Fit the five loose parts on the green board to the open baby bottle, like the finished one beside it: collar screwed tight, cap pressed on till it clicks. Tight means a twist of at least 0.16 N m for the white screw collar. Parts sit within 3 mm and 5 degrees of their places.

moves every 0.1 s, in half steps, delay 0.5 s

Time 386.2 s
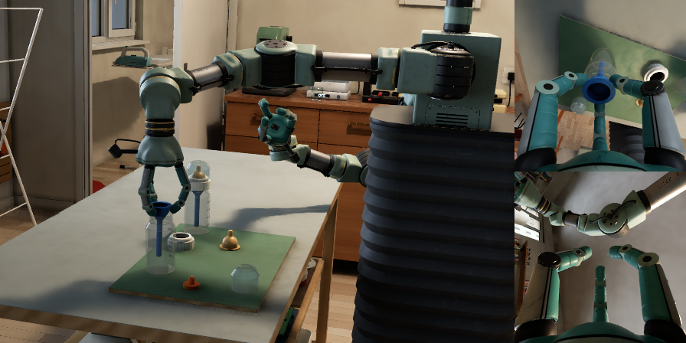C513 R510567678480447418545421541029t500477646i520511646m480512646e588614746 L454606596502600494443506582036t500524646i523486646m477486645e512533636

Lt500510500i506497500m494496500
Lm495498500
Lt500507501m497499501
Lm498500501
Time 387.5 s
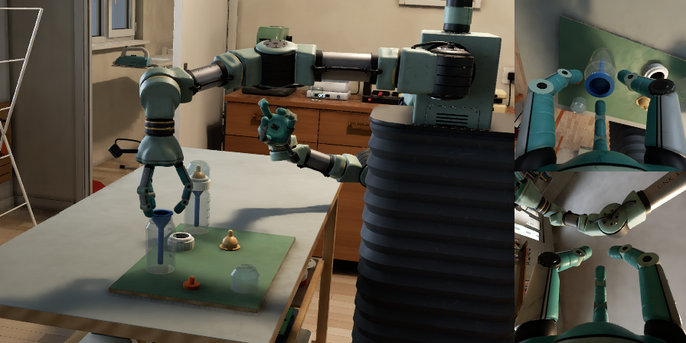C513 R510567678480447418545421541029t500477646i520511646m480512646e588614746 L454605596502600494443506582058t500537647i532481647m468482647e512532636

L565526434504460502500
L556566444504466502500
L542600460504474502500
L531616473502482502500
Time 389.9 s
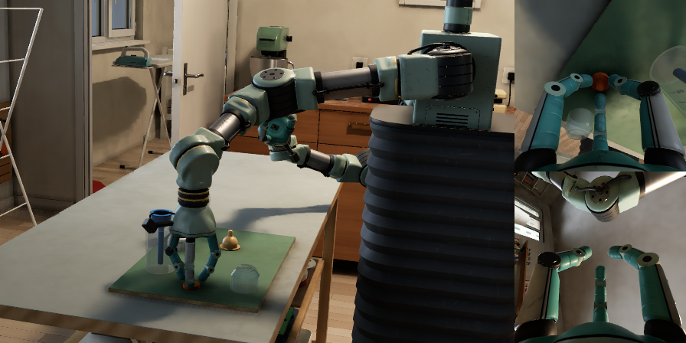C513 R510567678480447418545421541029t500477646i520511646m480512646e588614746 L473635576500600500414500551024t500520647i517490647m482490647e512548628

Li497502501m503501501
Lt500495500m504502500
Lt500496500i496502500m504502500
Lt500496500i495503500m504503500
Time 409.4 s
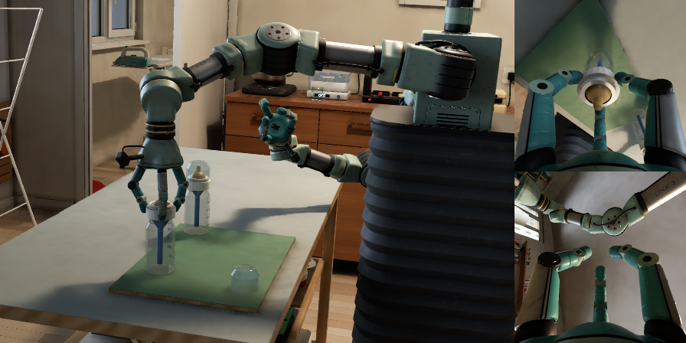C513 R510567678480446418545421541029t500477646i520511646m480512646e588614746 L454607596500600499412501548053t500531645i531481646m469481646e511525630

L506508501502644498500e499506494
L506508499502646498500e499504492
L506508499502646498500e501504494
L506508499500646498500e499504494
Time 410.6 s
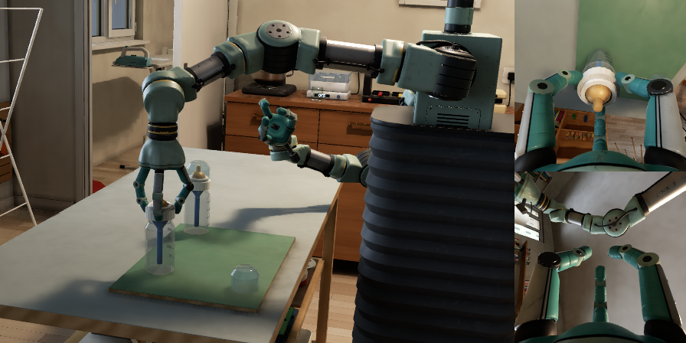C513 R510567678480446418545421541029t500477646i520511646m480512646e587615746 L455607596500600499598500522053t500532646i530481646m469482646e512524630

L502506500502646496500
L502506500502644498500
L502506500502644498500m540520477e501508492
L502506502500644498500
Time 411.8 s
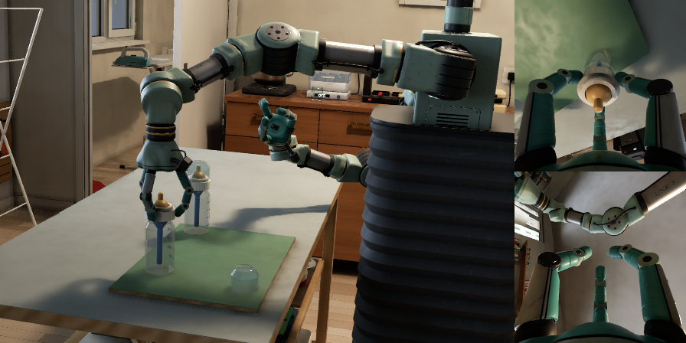C513 R510567678480447418545421541029t500477646i520511646m480512646e588614746 L454607595500600499448499415053t500532646i531482646m470481645e511525629

L506502503500506500500
hold
hold
hold
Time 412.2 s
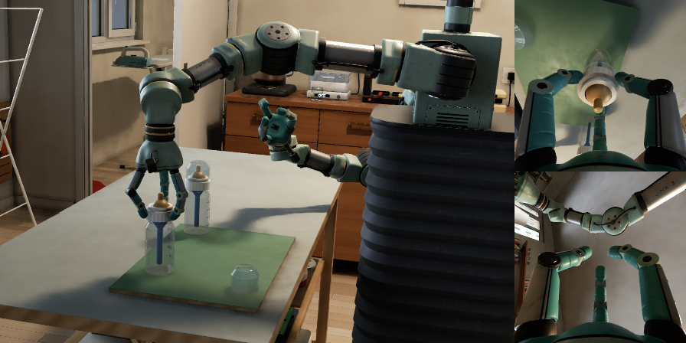C513 R510567678480447418545421541029t500477646i520511646m480512646e588614746 L454607596501600499408500460053t500532645i531482646m470481646e511525629

L506500501t500485495i478511492m522511492
L506498501502500500500t500501500i499500500m501500500
L504496500t500502500i501499500m499499500
Lt500502500i502499500m498499500
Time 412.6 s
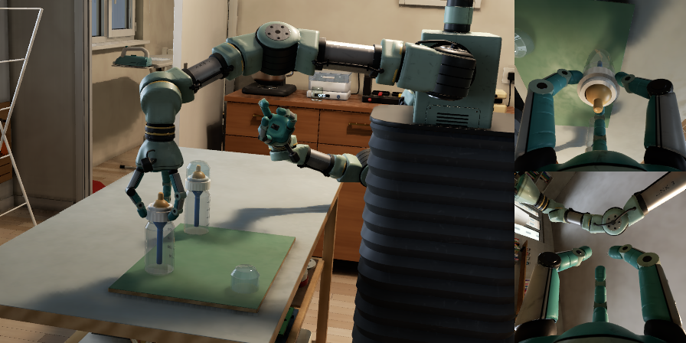C513 R510567678480447418545421541029t500477646i520511646m480512646e588614746 L454607596500600499407500462053t500532645i531482646m470481646e511525629

L506498503t500503500i502498500m498499500
L508498503500498500500t500508500i505497500m494497500
L510496505500482500500t500510500i505497500e498500496
L508494505498458500500t500507501i503499501m496499501e498500496
L506494503498422500500
L506496501498392500500
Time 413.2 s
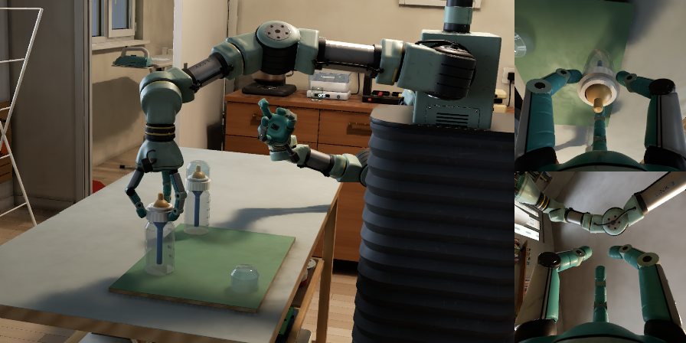C513 R510567678480447418545421541029t500477646i520511646m480512646e588614746 L454607595500600500407500462059t500535646i534480646m467480646e511524629

L504496500498372500500
L504498502500364500500
L504496502498362502500e498508498
L504496502498360502500
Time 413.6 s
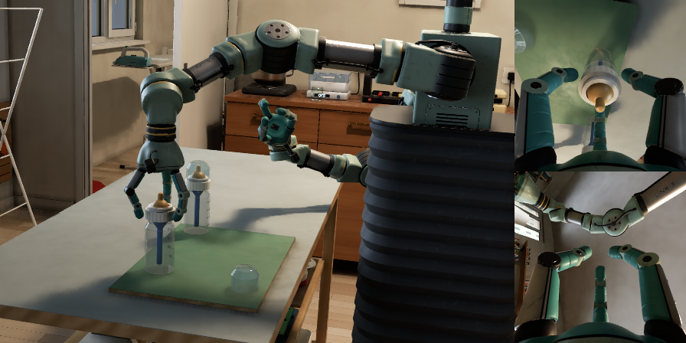C513 R510567678480447418545421541029t500477646i520511646m480512646e588614746 L454607596501600500416500445072t500544646i538478647m462478647e512523629

L504496502498360502500
L504496502498360500500
L504496500500360500500
L504498500500360500500e499510492
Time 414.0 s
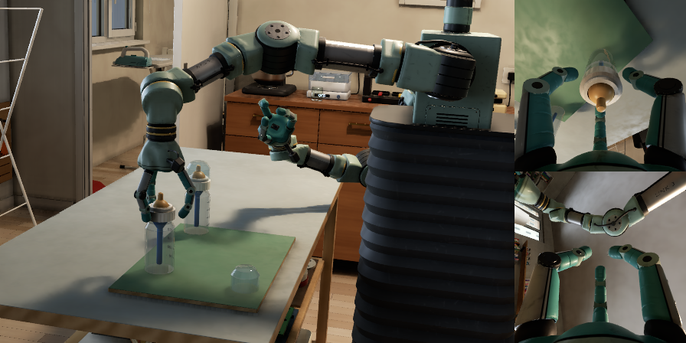C513 R510567678480447418545421541029t500477646i520511646m480512646e588614746 L454607596501600500466500406072t500544647i538478647m462478647e511524630

L504498500498360502500
L504498500498360500500
L504496502498360500500
L504496502500360500500e499508492
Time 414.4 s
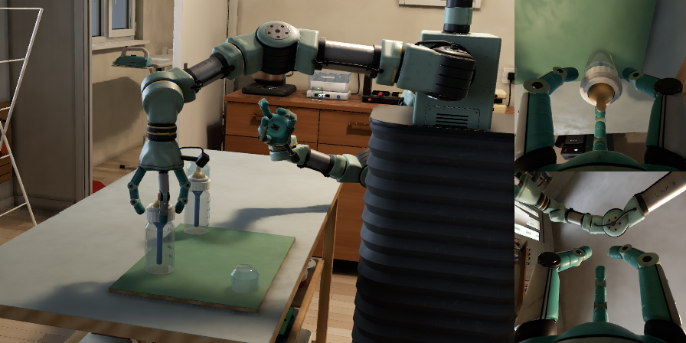C513 R510567678480447418545421541029t500477646i520511646m480512646e588615746 L454607596501600500552499414072t500544647i538478647m462478647e511525631

L504496500498360502500
L504496500498360502500
L504496500498360502500
L504496502498360500500e499506492
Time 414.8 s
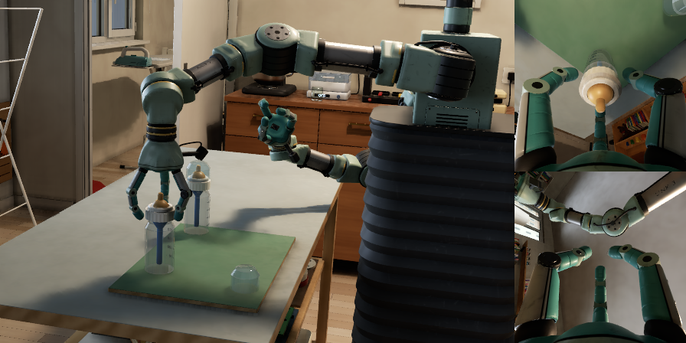C513 R510567678480447418545421541029t500477646i520511646m480512646e588615746 L454607596501600500597499477072t500544647i538478647m462478647e511526631

L504496502500360500500
L504496502500360500500
L504496500498360502500
L504498500498368502500
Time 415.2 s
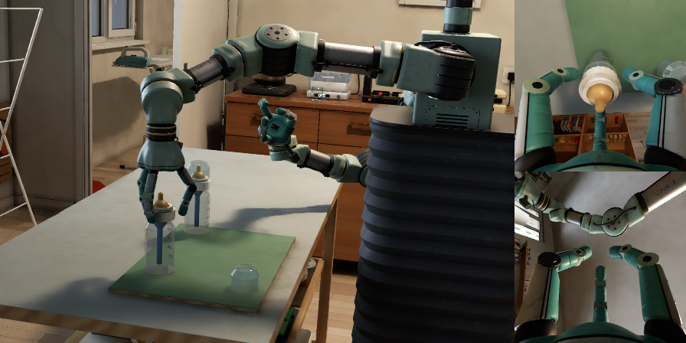C513 R510567678480447418545421541029t500477646i520511646m480512646e588615746 L454607596500600500585500553072t500544647i538478647m462478647e512526631

L504496500498404500500
hold
L504496502500480500500
hold
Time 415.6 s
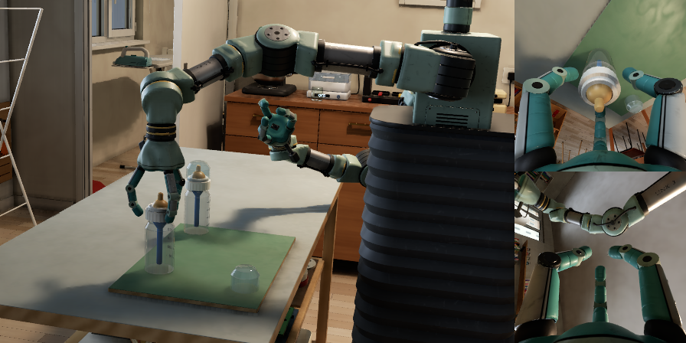C513 R510567678480447418545421541029t500477646i520511646m480512646e588614746 L454607596501600500521500598072t500544647i538478647m462478647e511526631

hold
hold
L502496500t500495500i495503500m504503500
L502496498
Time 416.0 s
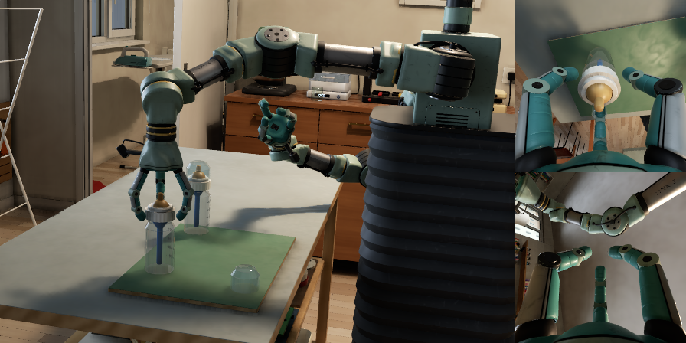C513 R510567678480447418545421541029t500477646i520511646m480512646e588614746 L454607596501600500480500598072t500544647i538478647m462478647e511527631

Lt500495500m505503500
Lt500495500i495503500m505502500
Lt500495500i495503500m505502500
Lt500495500i495503500m505503500
Lt500499499i498502499m502501499
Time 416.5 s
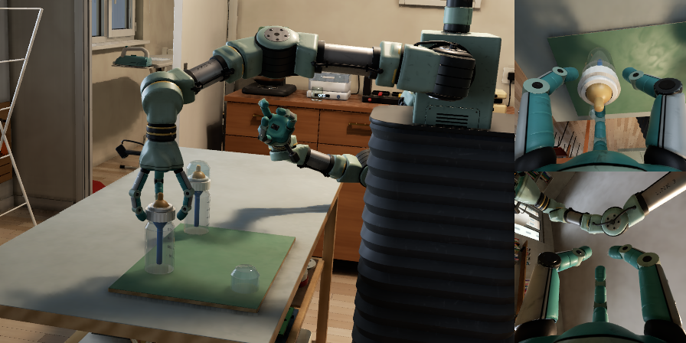C513 R510567678480447418545421541029t500477646i520511646m480512646e588614746 L454607596501600500479500598065t500541647i535480647m464480647e511527631

L504498500500502500500t500487496i483510493m516510494
L504504500500516500500t500474490i469518484m531518485
L504512500500532500500t500466485i460523475m539523476e501512492
L504518502500544500500i462522476e499516490
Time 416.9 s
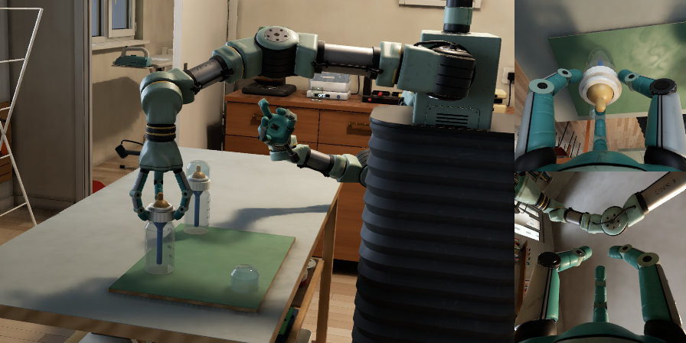C513 R510567678480447418545421541029t500477646i520511646m480512646e588614746 L454607596501600500479500598057t500537647i531482648m468482647e511527631

L504524502500552500500t500468486i463522477e497520488
L504524500500574500500
L504522500502600500500m538522478
L504522500502620498500
L504522500502630498500
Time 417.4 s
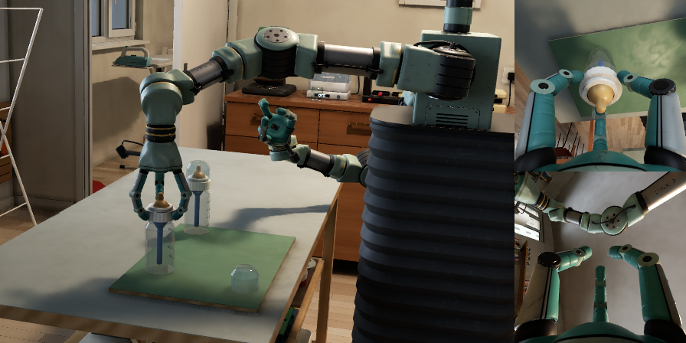C513 R510567678481446418545421541029t500477646i520511646m480512646e588614746 L454608596500600500493500600053t500535646i529483646m470482646e511527631

L504522500500634498500e498516496
L504522500500634498500e499512494
L504520500502634498500
L504520498502632498500
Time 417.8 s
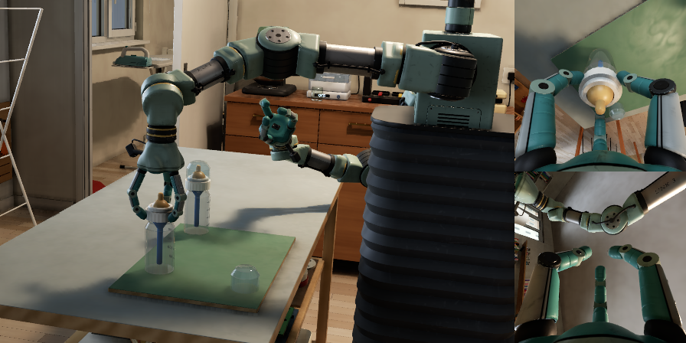C513 R511567678481446418545421541029t500477646i520511646m480512646e587615746 L454608596500600500532500595053t500535645i529483646m470482645e511528630

L504520498502634498500
L504520500502634498500
L504520500502634498500e499512492
L504520500502634498500
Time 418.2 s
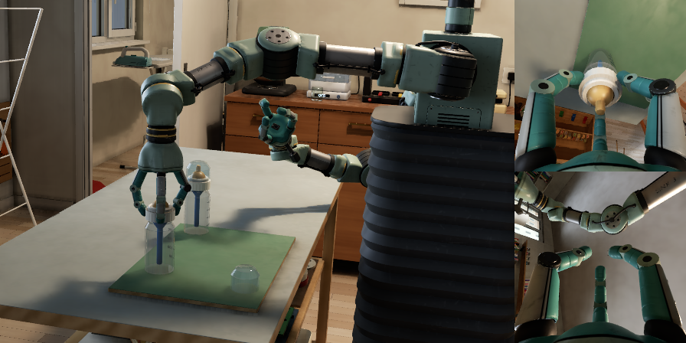C513 R510567678481446418545421541029t500477646i520511646m480512646e587614746 L454608596500600499588500548053t500535646i529483645m470482645e511527630

L504520500502632498500
L504520500502632498500
L504520500502634498500
L504518500502630498500e499510492
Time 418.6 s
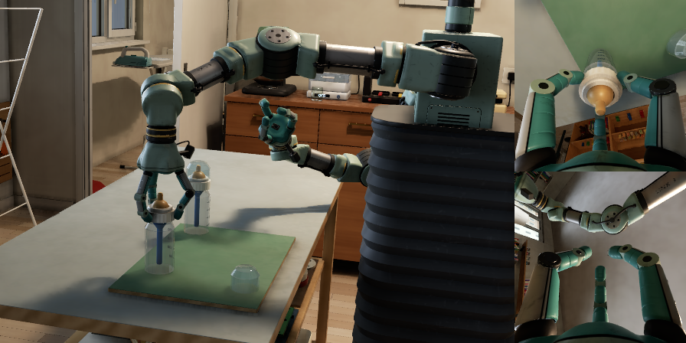C513 R510567678481446418545421541029t500477646i520511646m480512646e587614746 L454609596500600499597500475053t500535646i529483645m470482645e511527630

L504518500502608498500
L504518500502582498500
L504518500502564498500
L504518500500556498500
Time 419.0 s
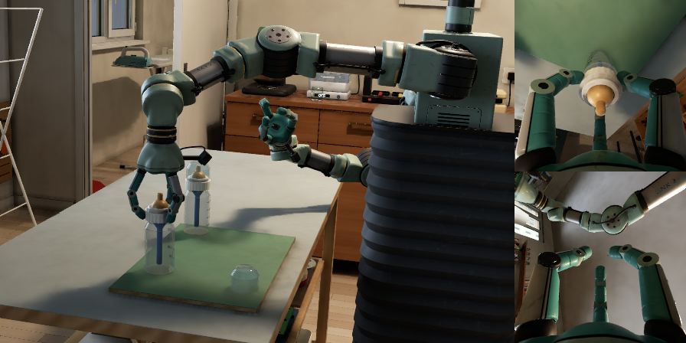C513 R510567678481446418545421541029t500477646i520511646m480512646e587614746 L454609596500600499554499416053t500535646i529483645m470482645e511527630

L504518500500552498500
L504518500500552498500
L504518502502552498500
L504518502502550498500
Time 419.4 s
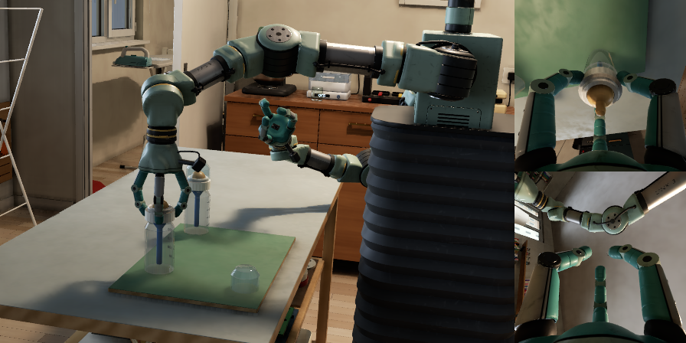C513 R510567678481446418545421541029t500477646i520511646m480512646e587614746 L454609596500600500498500400053t500535646i530483645m470482645e511526629

L504518502502542498500
L504518502500532498500
L506518503500524498500
L502498500500494500500
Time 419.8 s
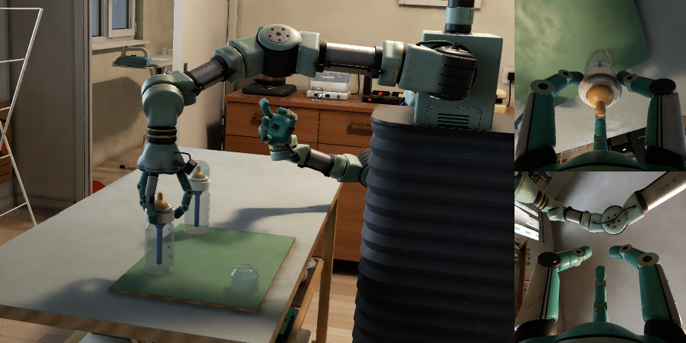C513 R510567678481446418545421541029t500477646i520511646m480512646e587614746 L454609596500600499466499406053t500535646i529481645m469483645e511526629

hold
hold
hold
Li463522477m538523478
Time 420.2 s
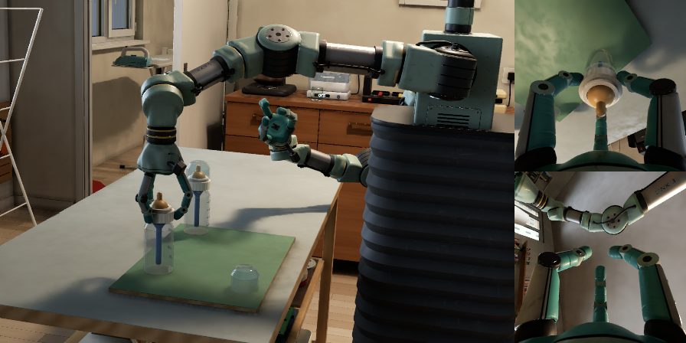C513 R510567678481446418545421541029t500477646i520511646m480512646e587614746 L454609595499600500448499415053t500535646i527481645m468485645e511526629

Lt500479492i474515488m526516488
Lt500495499i493504499m507504499
L504498502t500501500i501500500m500499500
Lt500502500i502499500m499499500
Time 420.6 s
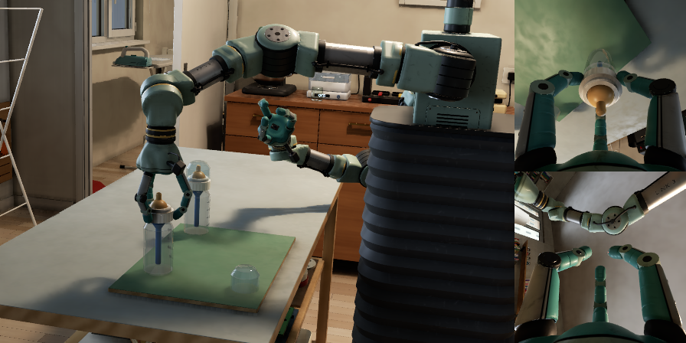C513 R510567678480447418545421541029t500477646i520511646m480512646e588615746 L454609595499600500453500412053t500535646i529482645m469483645e511526630

L502496500t500503500i502499500m498499500
L502494500t500505500i505498500m496498500
L504482500t500510500i510495500m491495500
L506454501t500508501m493495501
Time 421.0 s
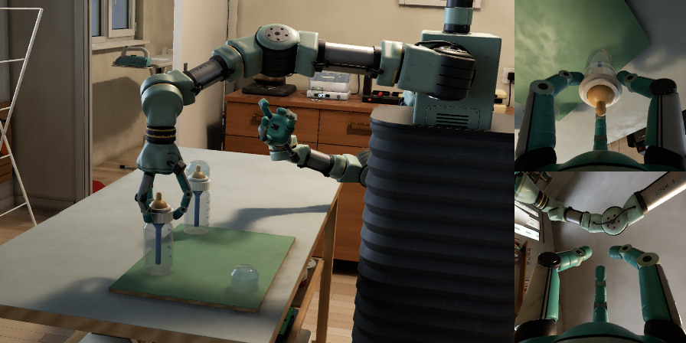C513 R510567678480447418545421541029t500477646i520511646m480512646e588615746 L454608595499600500453500412055t500536646i529481646m468482646e511526630

L514422499500496500500i506498501
L529398493500488500500
L548396487500478500500e518416520
L571428477500468500500
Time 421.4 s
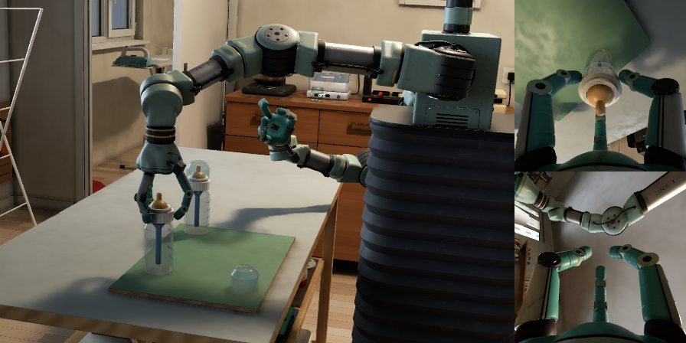C513 R510567678480447418545421541029t500477646i520511646m480512646e588615746 L454608595500600500453500412066t500542646i535479646m464480646e511526629

L586470471500460500500
L596516466500456498500
L598546466500454498500
L598568464500452498500
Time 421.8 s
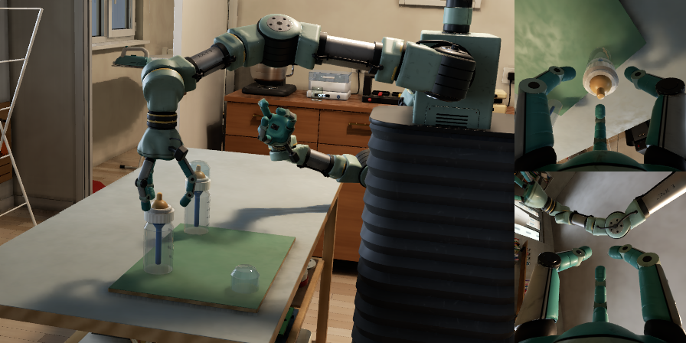C513 R510567678480447418545421541029t500477646i520511646m480512646e588615746 L457595594499600500458500409078t500547647i541476647m459476647e513515632

L600580464498452500500
L600586464498452500500e491534493
L600586466498454500500
L598586466500454500500
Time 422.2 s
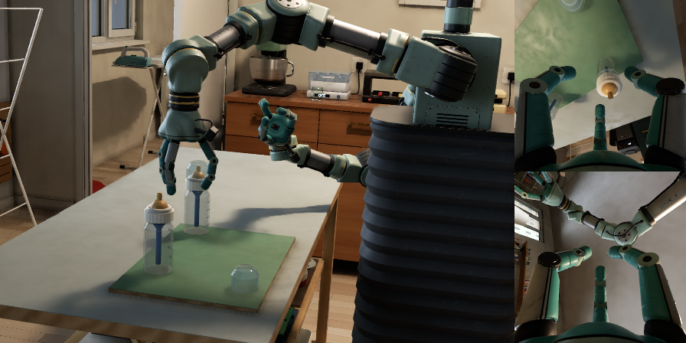C513 R510567678480447418545421541029t500477646i520511646m480512646e588615746 L471594589499600500480500402078t500547647i541476647m459476647e515508637

L590582467500458500500
L569576475500468498500
L546560485500480498500
L523538494
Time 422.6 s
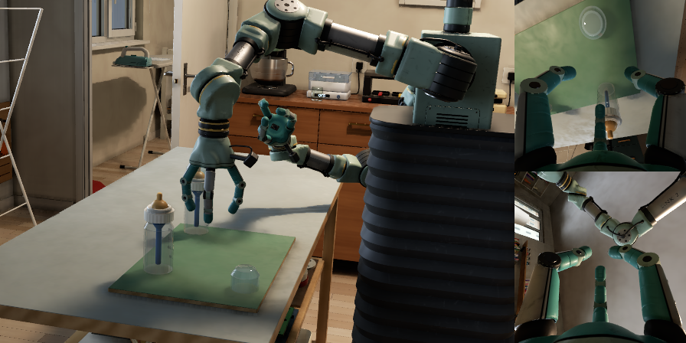C513 R510567678480447418545421541029t500477646i520511646m480512646e588615746 L487608583499600500507500400078t500547647i541476647m459476647e514513637

L510516499498496500500
hold
L504496502
hold
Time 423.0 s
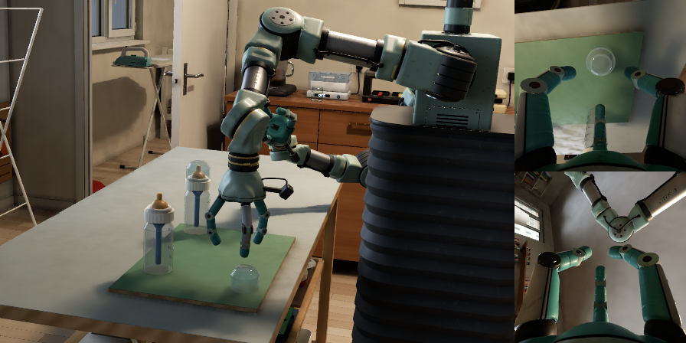C513 R510567678480447418545421541029t500477646i520511646m480512646e588615746 L498620579500600500526500403078t500547647i541476647m459476647e512520633

Lt500498500i498501500m501501500
L502516502t500495500i496503500m504503500
L502544502t500495500i496503500
L502558502t500495500i495503500m504503500
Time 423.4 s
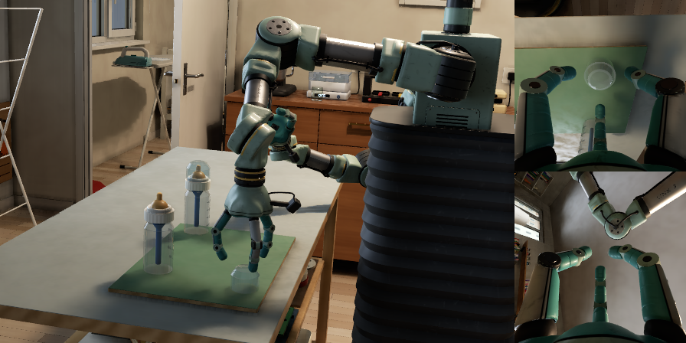C513 R510567678480447418545421541029t500477646i520511646m480512646e588615746 L500624578500600500529500404078t500547647i541476647m459476647e512522632

L500556500502500502500t500495500i495502500m505503500e496560500
L500536500t500495500i495503500m505502500e498550502
L502518500t500495500i495503500m505502500e500532504
Lt500494500i495503500m505503500
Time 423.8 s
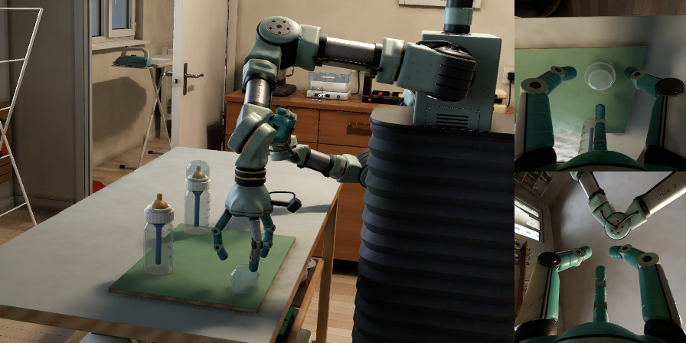C513 R510567678480447418545421541029t500477646i520511646m480512646e588615746 L500626578500600500529500404071t500543647i538478647m462478647e512524632

Lt500494500i495503500m505503500
Lt500494500i495503500m505503500
Lt500492497i489506496m510506496
L500474502t500480492i474515488m525515488
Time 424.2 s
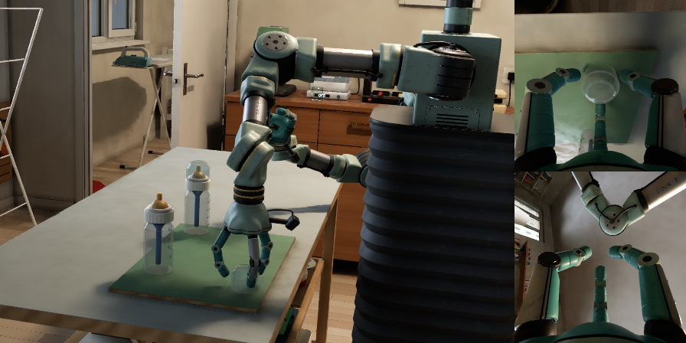C513 R510567678480447418545421541029t500477646i520511646m480512646e588615746 L499634578500600501529501404060t500538647i533481647m467481647e511532632

L498444504t500469485i462522476m538522477
L487410507t500468485i461523475m539522476
L479388512i462522476m538521477
L462380516
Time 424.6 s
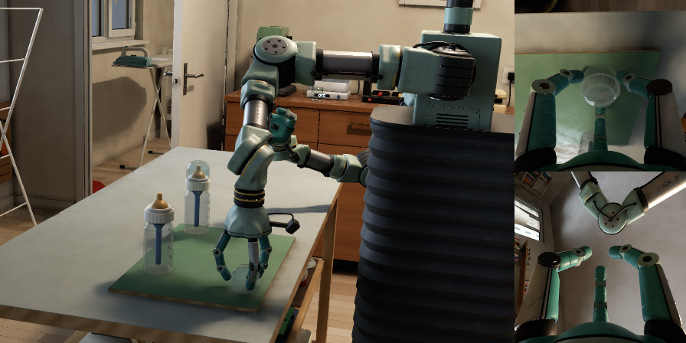C513 R510567678480447418545421541029t500477646i520511646m480512646e588615746 L499634578500600501529501404053t500534647i530483647m470482647e511532632

L449380523
L433390529m536521478e516436522
L420398532e513448511
L410410535e510462505
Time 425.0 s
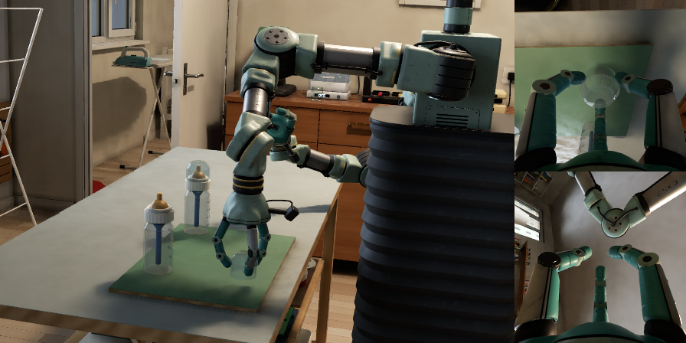C513 R510567678480447418545421541029t500477646i520511646m480512646e588615746 L497623579499600500529501404048t500532646i528484646m472484646e512524635

L404418538e506476499
L399424542e499488488
L395428541500500500500e498494478
L395434541
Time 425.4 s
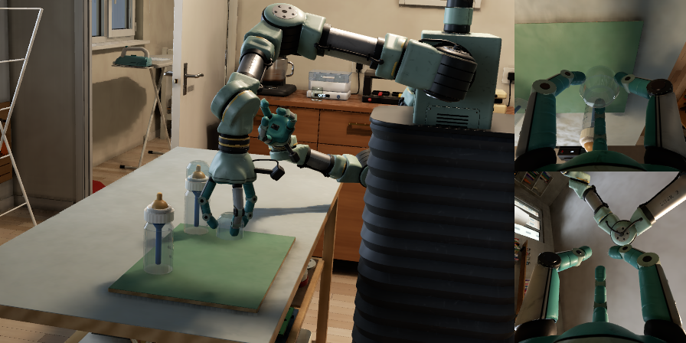C513 R510567678480447418545421541029t500477646i520511646m480512646e588615746 L485603583499600500529501404048t500531646i528483646m473483646e515512638

L395442541500500500500
L416470535i463523476
L443504524
L472522513
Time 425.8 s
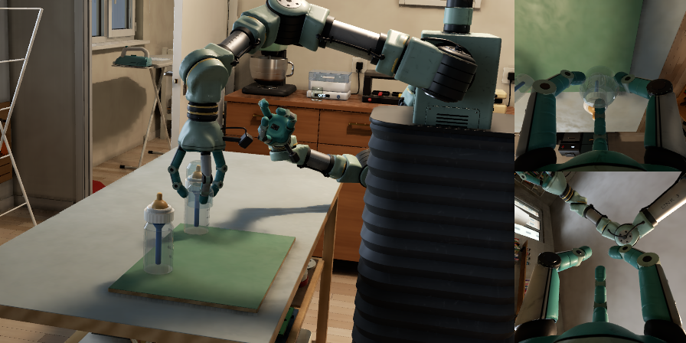C513 R510567678480447418545421541029t500477646i520511646m480512646e588615746 L468590590500600500529500404048t500531646i528483646m473483646e515509638

hold
hold
hold
hold
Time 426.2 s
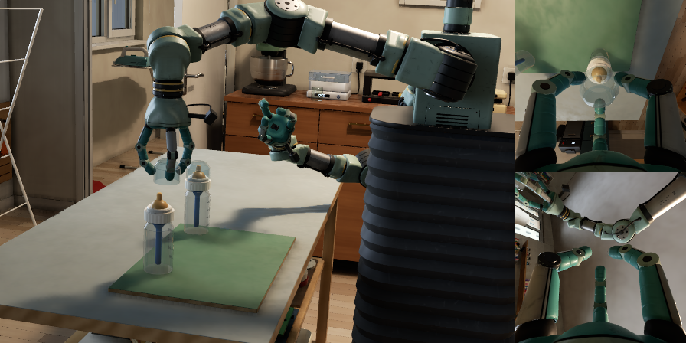C513 R510567678480447418545421541029t500477646i520511646m480512646e588615746 L455587595501600500529500404048t500532646i528484646m473483646e514512631

L504524502
L502550502
L502562502
L502552500498500502500
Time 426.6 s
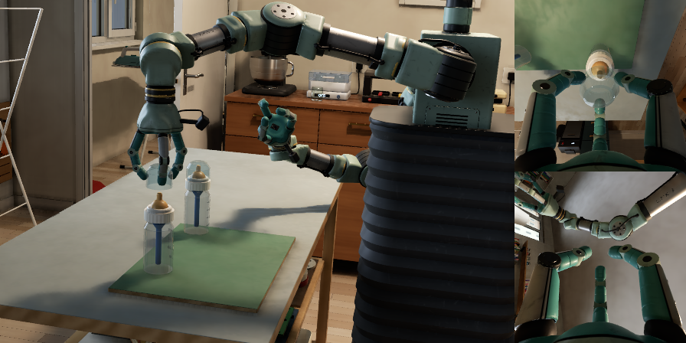C513 R510567678480447418545421541029t500477646i520511646m480512646e588615746 L454589595500600500529500404048t500532646i528484646m473483646e513514631

L504538500
L506526501
L504520502
L504522500
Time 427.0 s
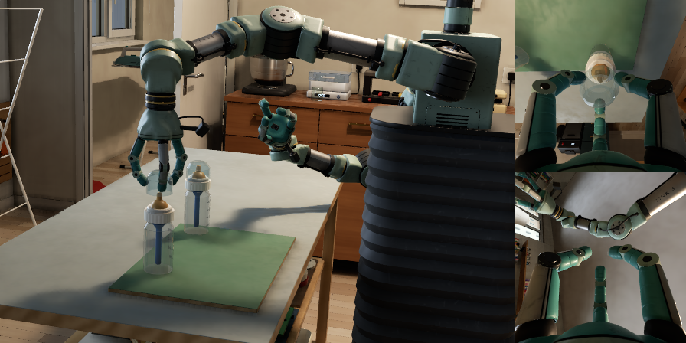C513 R510567678480447418545421541029t500477646i520511646m480512646e588615746 L453595596500600500529500404048t500532646i528484646m473483646e512518631

L504522500
Li463523477m537522477
Li462522477m538522476
L502520500
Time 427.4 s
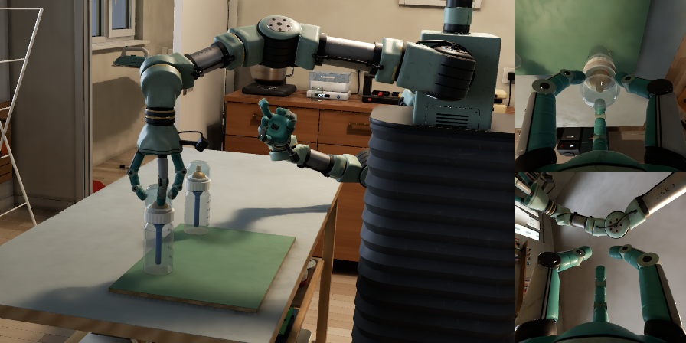C513 R510567678481446418545421541029t500477646i520511646m480512646e588615746 L453599596499600499529500404049t500532646i529484646m472483646e512522631

hold
hold
hold
L504522500
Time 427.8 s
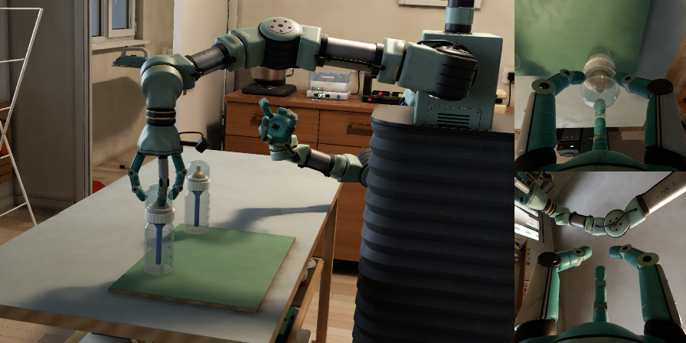C513 R510567678481446418545421541029t500477646i520511646m480512646e587614746 L453600596500600499528499404049t500532645i529484645m471483646e512522631

L504524500
L504526500
hold
L504526500
hold
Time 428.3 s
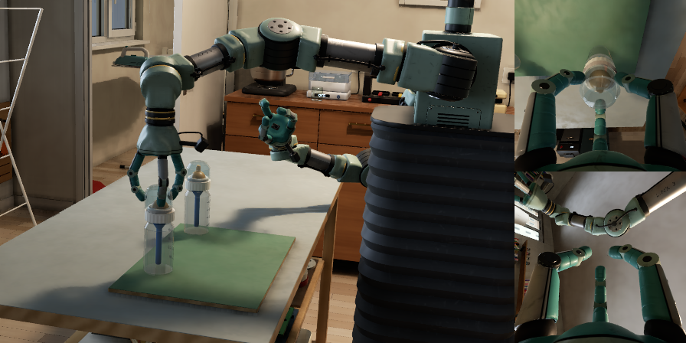C513 R510567678481446418545421541029t500477646i520511646m480512646e587614746 L453600596500600499528499404050t500532645i529484645m471483646e512523631

hold
L504528500
L504530500
hold
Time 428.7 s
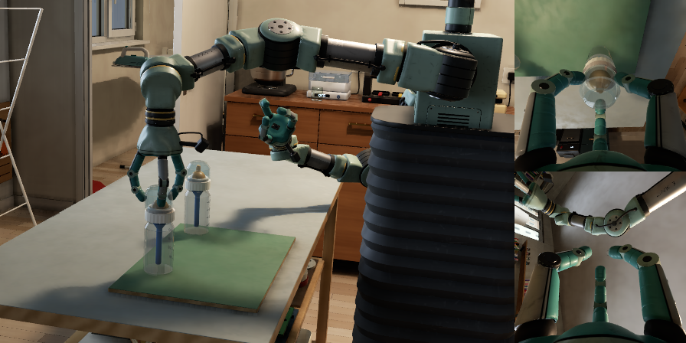C513 R510567678481446418545421541029t500477646i520511646m480512646e587614746 L453600596500600499528499404050t500532645i528483645m470483647e512523631

L502532500
hold
L502524500
hold
hold
